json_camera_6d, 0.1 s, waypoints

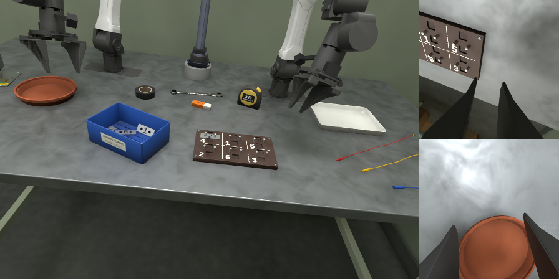R -378 -184 739, -8 96 28, -60 17 -78, 75. L 218 -83 711, -38 89 24, 92 35 15, 28. Camera 1228, 11 -81 -58
{"right": {"position": [-0.378, -0.184, 0.739], "rotation": [0.793, 0.231, -0.564, -0.604, 0.175, -0.777], "gripper": 0.075}, "left": {"position": [0.218, -0.083, 0.711], "rotation": [-0.048, -0.275, 0.960, 0.924, 0.353, 0.147], "gripper": 0.028}}

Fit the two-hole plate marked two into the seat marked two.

{"right": {"position": [-0.378, -0.184, 0.739], "rotation": [0.793, 0.231, -0.564, -0.604, 0.175, -0.777], "gripper": 0.075}, "left": {"position": [0.187, -0.080, 0.708], "rotation": [0.172, -0.185, 0.968, 0.880, 0.471, -0.066], "gripper": 0.028}}
